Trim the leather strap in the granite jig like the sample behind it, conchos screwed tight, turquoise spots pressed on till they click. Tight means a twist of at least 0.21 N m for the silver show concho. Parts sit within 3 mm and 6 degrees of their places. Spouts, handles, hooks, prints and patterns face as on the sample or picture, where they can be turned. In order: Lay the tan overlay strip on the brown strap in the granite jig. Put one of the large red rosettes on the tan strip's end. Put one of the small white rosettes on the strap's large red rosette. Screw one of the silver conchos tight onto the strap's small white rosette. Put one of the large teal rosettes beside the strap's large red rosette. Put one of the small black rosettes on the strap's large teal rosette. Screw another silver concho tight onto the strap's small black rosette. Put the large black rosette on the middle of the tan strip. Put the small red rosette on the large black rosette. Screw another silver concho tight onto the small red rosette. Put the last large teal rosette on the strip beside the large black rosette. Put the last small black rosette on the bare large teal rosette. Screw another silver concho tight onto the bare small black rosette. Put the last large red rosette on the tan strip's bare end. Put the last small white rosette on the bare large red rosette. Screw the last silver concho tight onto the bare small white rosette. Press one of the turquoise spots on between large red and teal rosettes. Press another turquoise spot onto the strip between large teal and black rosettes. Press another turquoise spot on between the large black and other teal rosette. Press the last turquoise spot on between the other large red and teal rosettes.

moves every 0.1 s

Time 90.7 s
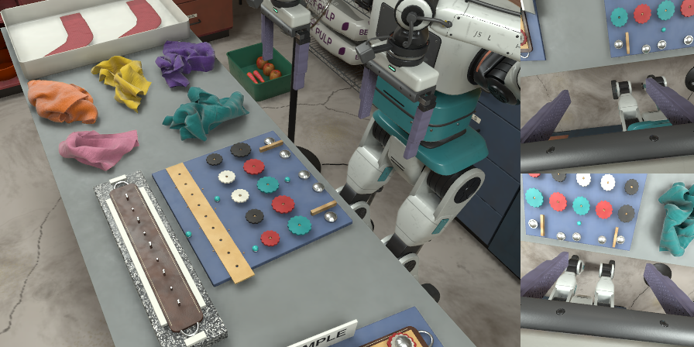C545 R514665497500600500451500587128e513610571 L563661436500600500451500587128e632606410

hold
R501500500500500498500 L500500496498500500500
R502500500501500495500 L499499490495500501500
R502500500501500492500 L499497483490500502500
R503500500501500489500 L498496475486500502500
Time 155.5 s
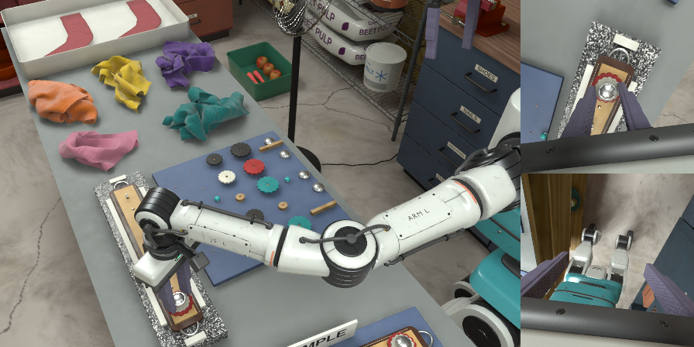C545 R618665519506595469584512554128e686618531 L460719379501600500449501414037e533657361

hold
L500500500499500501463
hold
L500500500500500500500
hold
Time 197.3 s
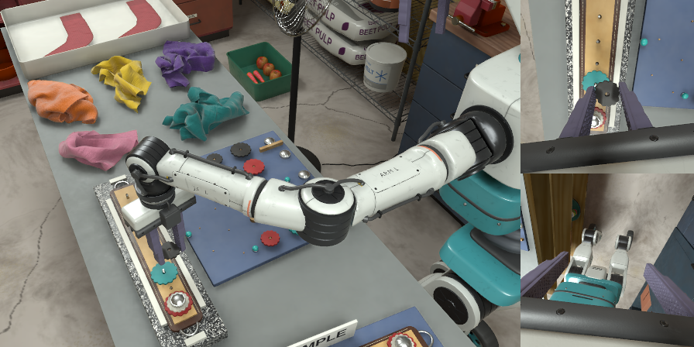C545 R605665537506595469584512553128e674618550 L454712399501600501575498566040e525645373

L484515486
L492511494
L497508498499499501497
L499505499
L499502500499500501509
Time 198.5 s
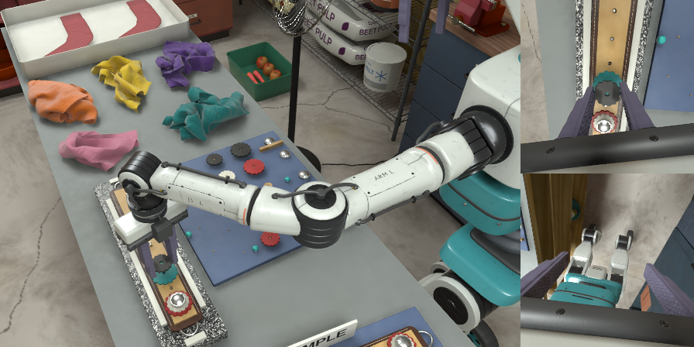C545 R605665537506595469584512554128e674618550 L450716396500600500575500567042e523650375

L500508500501499500500
L501509501
L500509500
L500508500
L500506500
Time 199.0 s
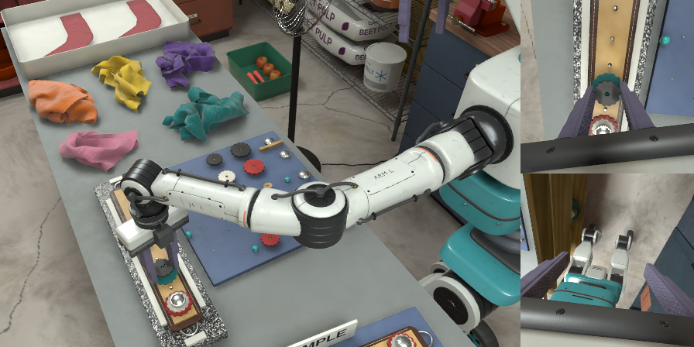C545 R605665537506595469584512554128e674618550 L450721396500600501574500567042e523650375

hold
L500500500500500500511
hold
hold
hold
hold
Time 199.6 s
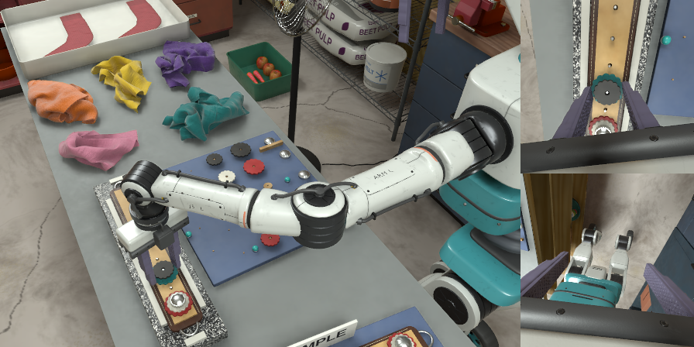C545 R605665537506595469584512554128e674618550 L450721396500600501574500567053e523650375

hold
hold
hold
L500494501500499500500
L501486502500498500488
L508477508500495500500
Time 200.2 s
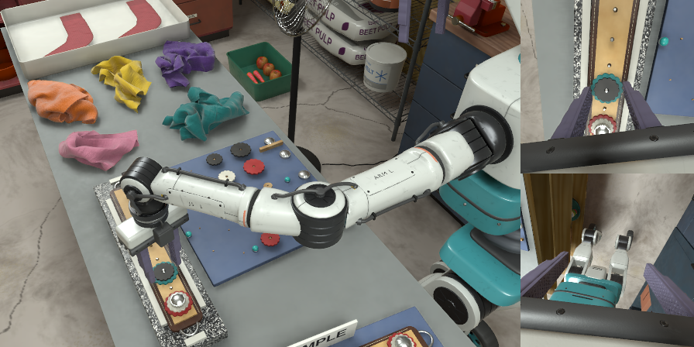C545 R605665537506595469584512554128e674618550 L451718396500600501573500568053e523650375

L516472515500491500500
L526476525500489500500
L534485534500488499500
L539494537500487499500
L539499539501486499500
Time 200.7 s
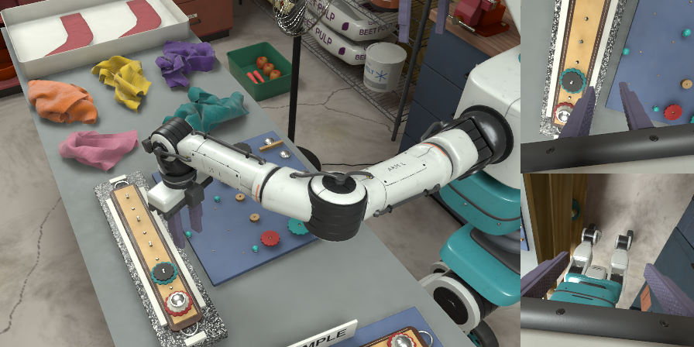C545 R605665537506595469584512554128e674618550 L465708411499600500558501582041e528638369

L540500539501487499500
L539500539501487499500
L539500539501487500500
L539500540501487499500
L539500540501487499500
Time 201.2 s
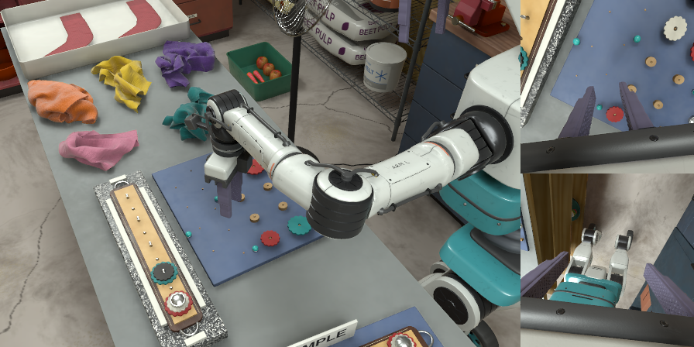C545 R605665537506595469584512554128e674618550 L487708432500600500536500593041e528637369

L539501540501487499500
L539501539501487499500
L539500539500487499500
L539501539500486499500
L538502540501486500500e486545539
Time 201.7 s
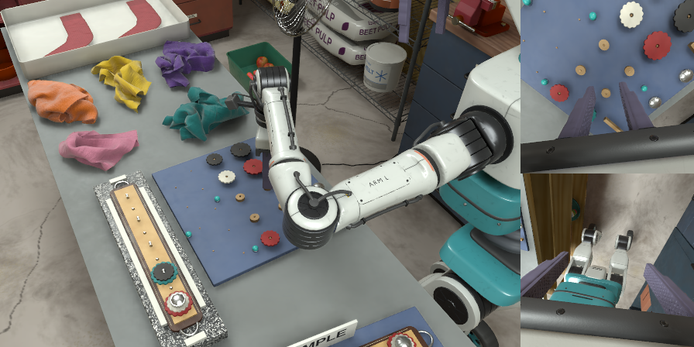C545 R605665537506595469584512554128e674617550 L508708453500600500512500599041e520660382

L538504539501487500500e488523541
L537508537500487500500e490514539
L533517533500487499500e493508532
L527524527501489499500e496505524
L518525517501492499500e498502511
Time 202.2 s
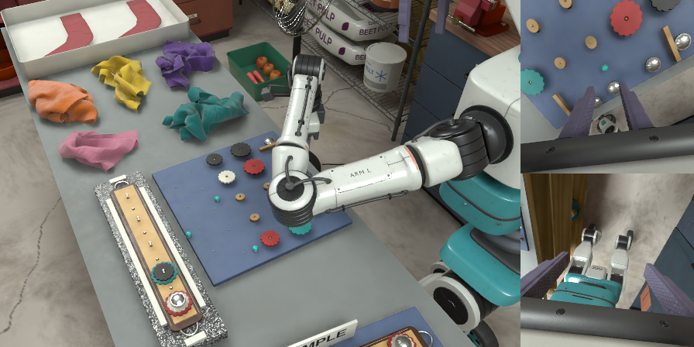C545 R605665537506595469584512554128e674618550 L527715472500600500488500599041e515669401

L509521508
L503514503501498500500
L501509501500499500500
L500505500
hold
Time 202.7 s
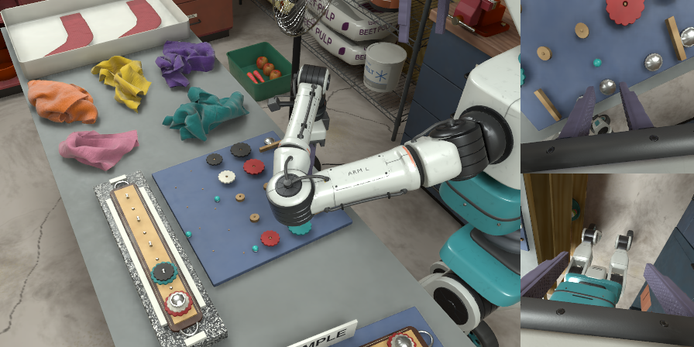C545 R605665537506595469584512554128e674618550 L529723474500600500484500599041e515670402

hold
hold
L501504501
L501508501
L501510500
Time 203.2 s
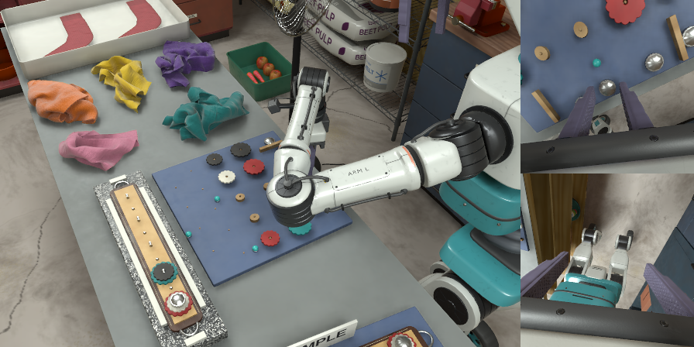C545 R605665537506595469584512554128e674618550 L529724475500600500484500599041e515671402

L501510500
L500508500
L500505501
L500502500
L500501500
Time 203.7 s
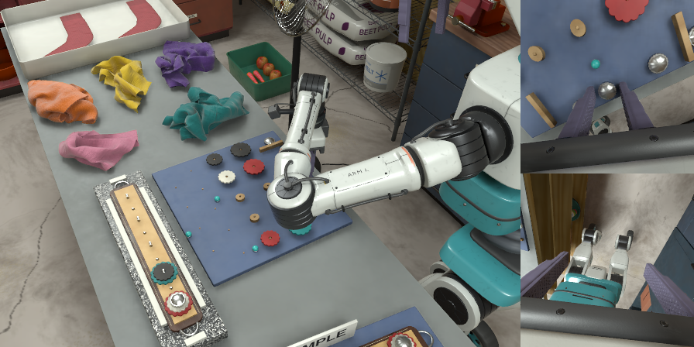C545 R605665537506595469584512553128e674618550 L530728475500600500484500599041e516672402

L500500500500500500460
hold
hold
hold
hold
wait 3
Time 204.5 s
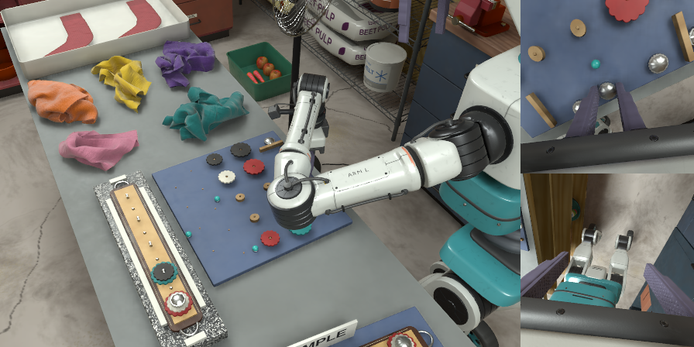C545 R605665537506595469584512554128e674618550 L530728475500600500484500599029e516672402

L500493500
L499485499500499500500
L497473497500494500500
L492464492500489500500
L482464482500486500500
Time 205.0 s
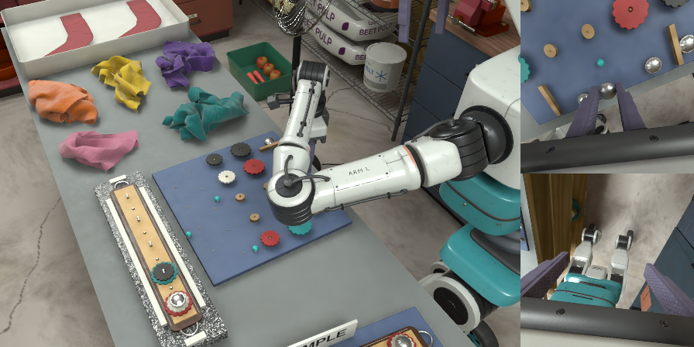C545 R605665537506595469584512554128e674618550 L528717473500600500476500597029e515668401

L472470472500485499500
L465482465500484499500
L462492463500484500500
L461498461499484501500
L461500461499484501500
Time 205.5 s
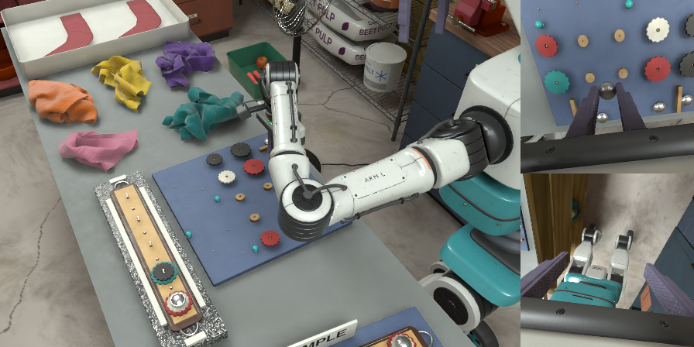C545 R605665537506595469584512553128e674618550 L509708455500600500448500585029e520656381

L460500461500484500500
L460500461500484500500
L461500461500484501500
L461500461499484501500
L461500461499484500500
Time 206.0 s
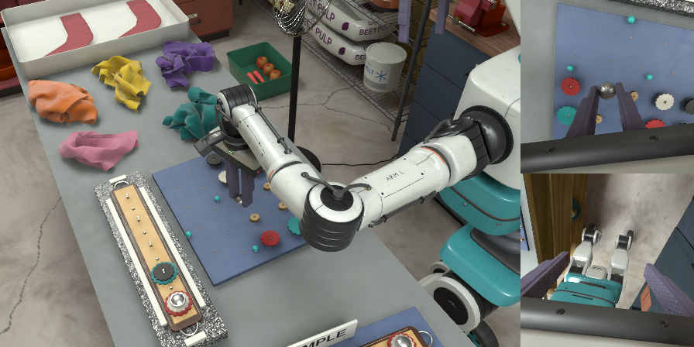C545 R605665537506595469584512553128e674618550 L488708433501600500425500566029e527644369

L461501461500484500500e505496494
L460500461500484501500
L460500461499484501500
L461501461499484501500
L461503463499484501500
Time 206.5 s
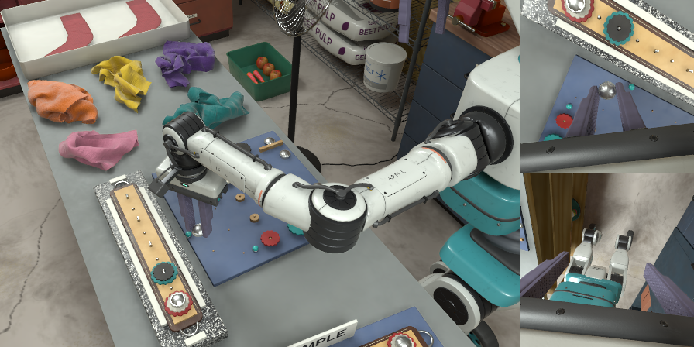C545 R605665537506595469584512553128e674618550 L466708412501600501408500540029e528644369

L463505465499485501500
L467508468499487501500
L476511477499491501500
L485512486499495501500
L492510493
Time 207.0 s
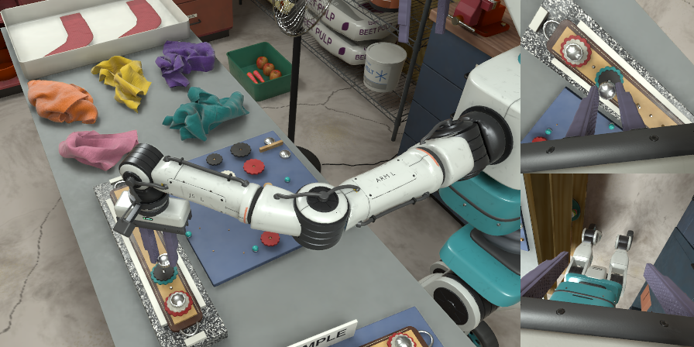C545 R605665537506595469584512553128e674618550 L451713397500600500402500520029e523651375

L496507498
L499503500500500500500
hold
hold
L500505501
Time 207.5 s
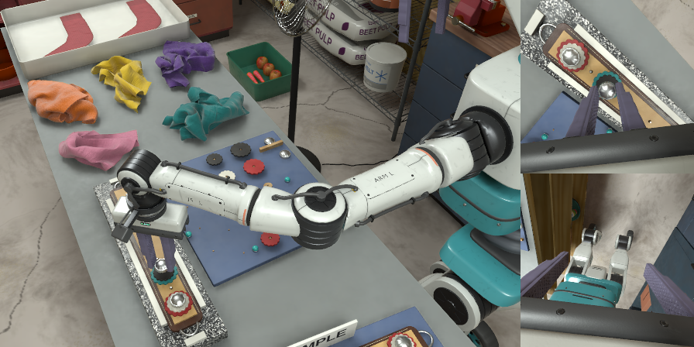C545 R605665537506595469584512554128e674618550 L450715396500600500402500519029e523651375

L500509501
L500509501
L500507500
hold
hold
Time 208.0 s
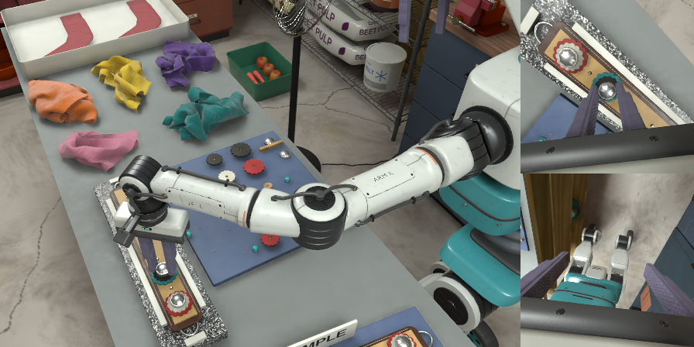C545 R605665537506595469584512554128e674618550 L450719396500600500402500519029e523652375

hold
L500501501500521500500
L500501501500543500500
L500501501500551500500
L500501500500551500500
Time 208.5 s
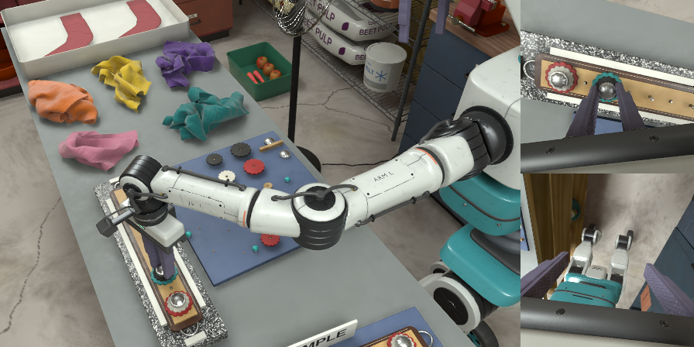C545 R605665537506595469584512554128e674618550 L450719396500600500430500572029e523651375

L500501500500551500500
L500501500500551500500
L500501501500551500500
L500501501500551500500
L500501501500551500500
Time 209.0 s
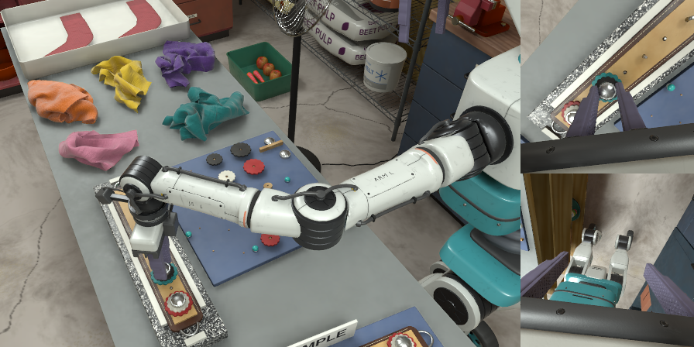C545 R605665537506595469584512554128e674618550 L450719396500600500519500598029e523651375

L500501500500551500500
L500501500500551500500
L500501500500551500500
L500501501500551500500
L500501501499551500500
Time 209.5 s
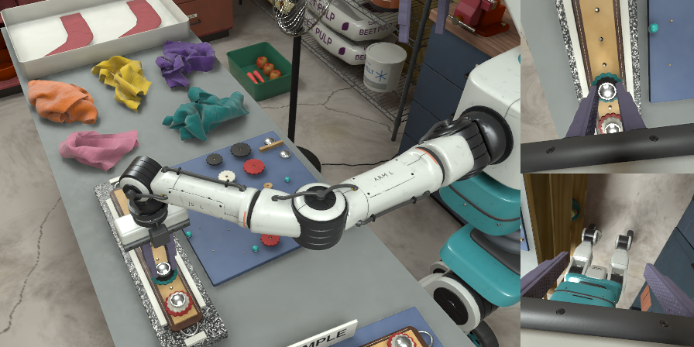C545 R605665537506595469584512554128e674618550 L450719396500600501591500541029e523651375

L500501501499551500500
L500502501500551500500
L500502501500551500500
L500502501500551500500
L500502501500551500500
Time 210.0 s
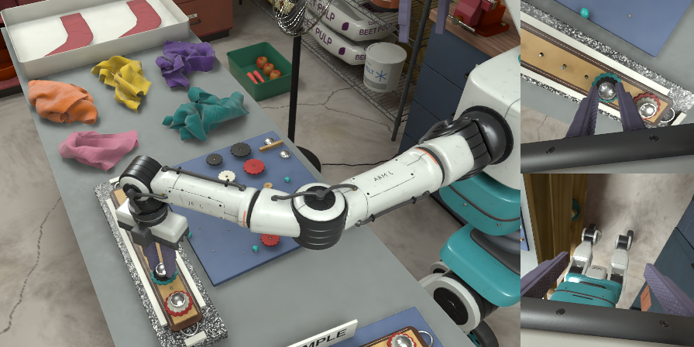C545 R605665537506595469584512554128e674618550 L450719396500600500586500449029e523651375

L500502501500551500500
L500502501500551500500
L500502501500551499500
L500502501500552499500
L500502501500548500500
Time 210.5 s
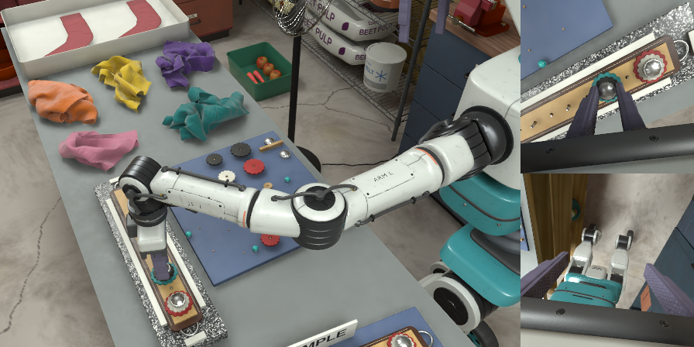C545 R605665537506595469584512554128e674618550 L450719396500600500507500400029e523652376

L500502500500530500500
hold
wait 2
L500502501500500500510
L500502501500500500508
hold
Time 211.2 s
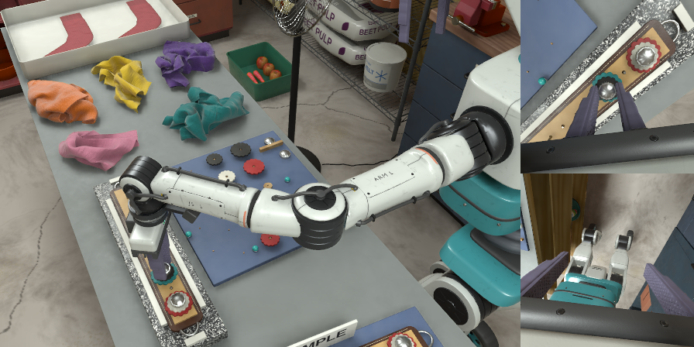C545 R605665537506595469584512554128e674618550 L450719396500600500489500401033e523651375

hold
L500499499500487500500
L500499499500465500500
L500500499500450500500
L500500500500445500500
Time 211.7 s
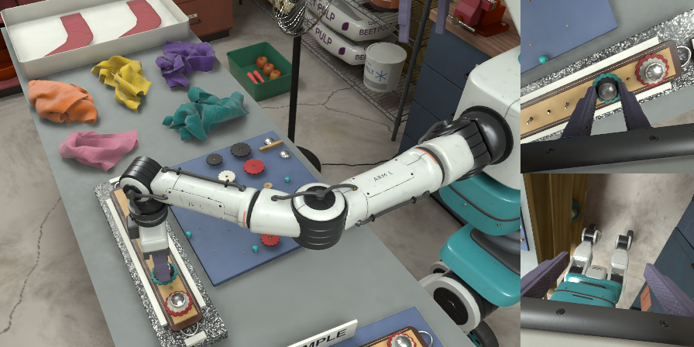C545 R605665537506595469584512553128e674618550 L450719396500600500533500406037e523651375

L500500500500445500500
L500500499500445500500
L500500500500445500500
L500500500500445500500
L500500500500445500500
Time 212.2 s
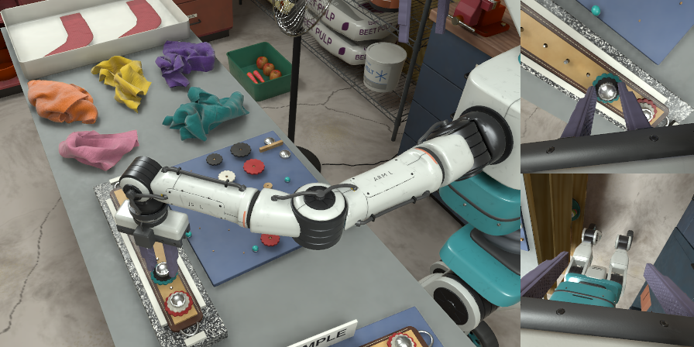C545 R605665537506595469584512554128e674618550 L450719396500600500598500481037e523651375

L500500500500445500500
L500500500500445500500
L500500500500445500500
L500500500500445500500
L501500500500445500500
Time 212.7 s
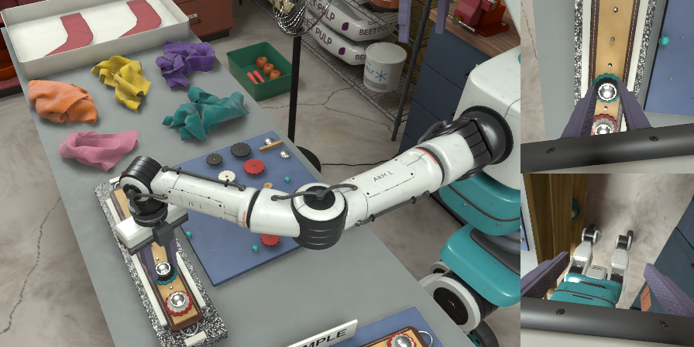C545 R605665537506595469584512554128e674618550 L450719396500600500566500575037e523651375

L501500500501445500500
L500500500501446500500
L500500500500446500500
L500500500500445500500
L500500500500445500500
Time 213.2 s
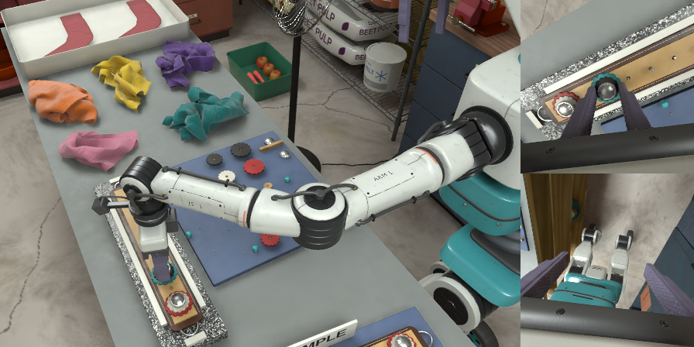C545 R605665537506595469584512554128e674618550 L450719396500600500470500595037e523651375

L500500500500445500500
L500500500500445500500
L500500500500445500500
L500500501501445500500
L500500501501445500500
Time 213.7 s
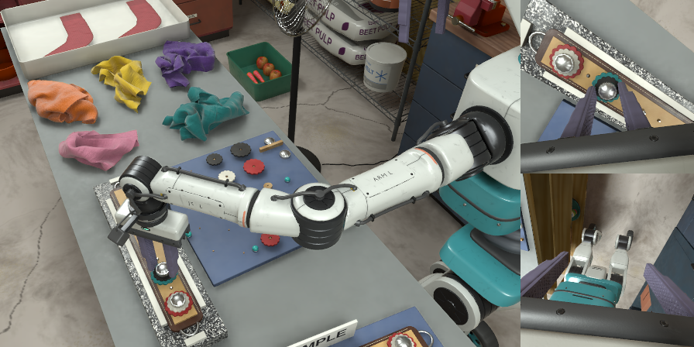C545 R605665537506595469584512554128e674618550 L451719396500600500403500523037e523651375

L499500500500445500500
L499500500500445500500
L500500500500445500500
L500500500500445500500
L500500500500458500500
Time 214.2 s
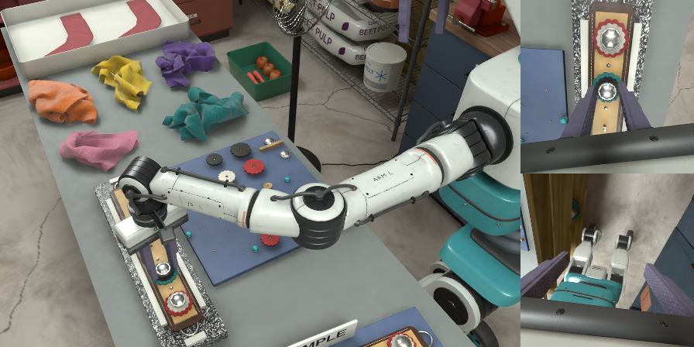C545 R605665537506595469584512554128e674618550 L450719396501600500431501428037e523652376

L500500500500480500500
hold
hold
L500500500500500500463
hold
hold
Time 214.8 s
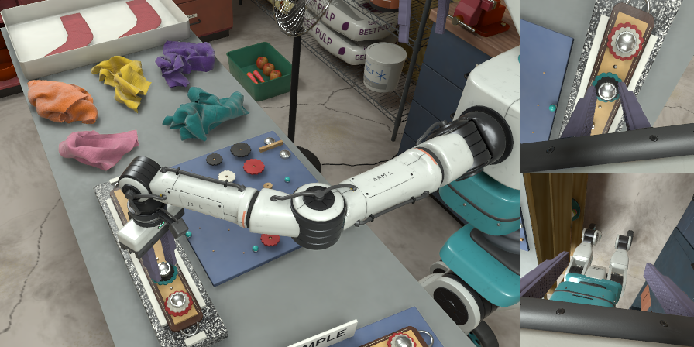C545 R605665537506595469584512554128e674618550 L450719396501600500445501416037e523652376

hold
hold
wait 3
L500500500500523500500
L500501501500546500500
L500501501500554500500
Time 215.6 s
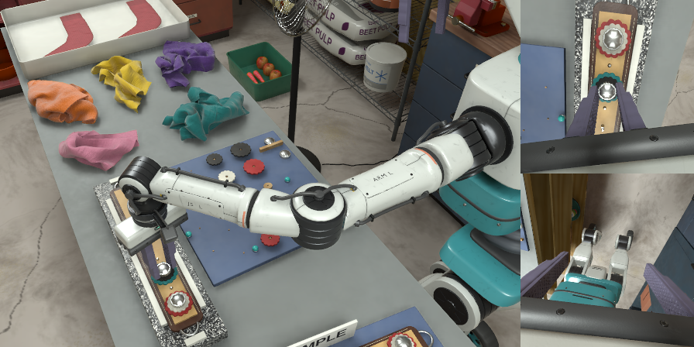C545 R605665537506595469584512554128e674618550 L450719396501600500421501439029e523652376

L500501500500555500500
L500501500500555500500
L500501500500555500500
L500501501500555500500
L500501501500555500500
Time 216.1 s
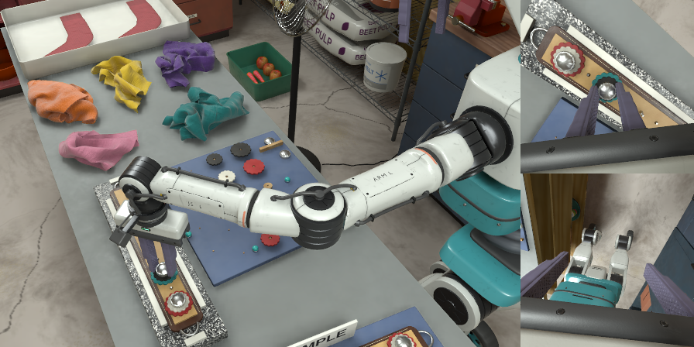C545 R605665537506595469584512554128e674618550 L450719396500600500407500537029e523652376

L500501500500555500500
L500501500500555500500
L500501500500555500500
L500501500500555500500
L500501500500555500500
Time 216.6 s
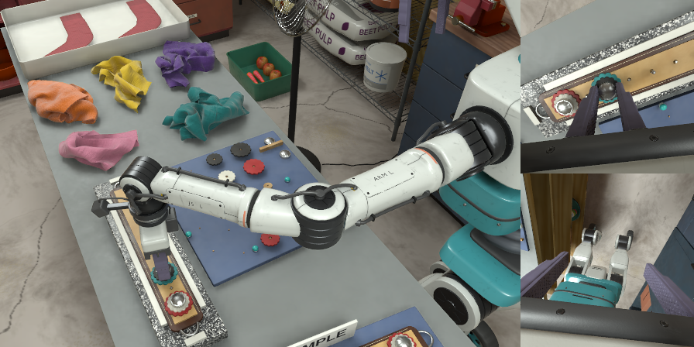C545 R605665537506595469584512554128e674618550 L451719396500600500485500599029e523651375

L500501500500555500500
L500501500500554500500
L500501500500554500500
L500501500500555500500
L500501500500555500500
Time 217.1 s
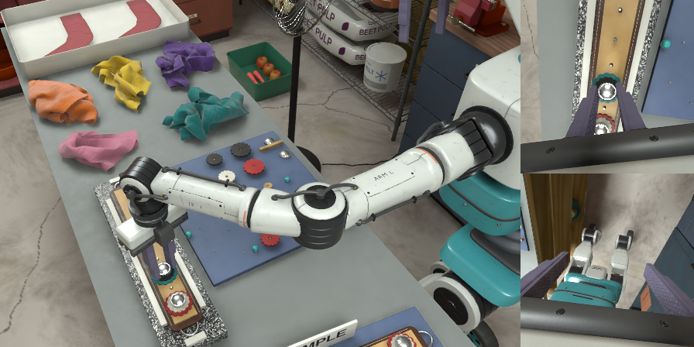C545 R605665537506595469584512554128e674618550 L450719396500600500577500564029e523651375

L500501500500555500500
L500501500500555500500
L500501500500555500500
L500501500499555500500
L500501500499555500500
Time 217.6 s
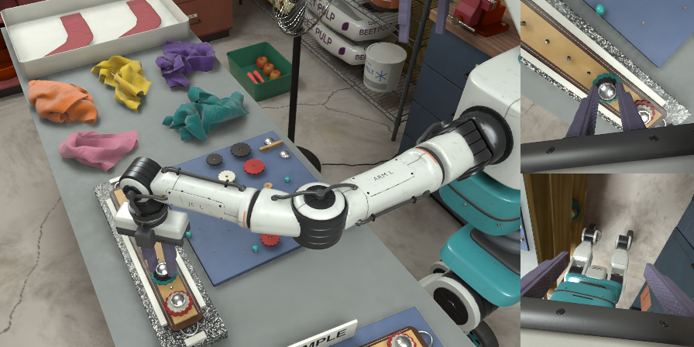C545 R605665537506595469584512554128e674618550 L450719396500600500594500466029e523651375

L500501500500555500500
L500501500500555500500
L500501500500555500500
L500501500500555499500
L500501500500551500500
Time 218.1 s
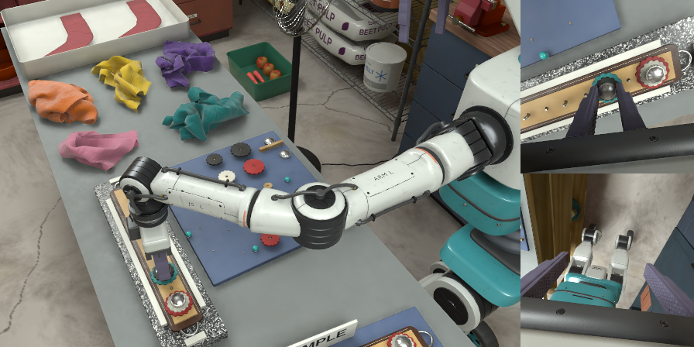C545 R605665537506595469584512554128e674618550 L450719396500600500519500402029e523651375

L500501500500532500500
hold
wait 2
L500501500500500500510
L500501500500500500508
hold
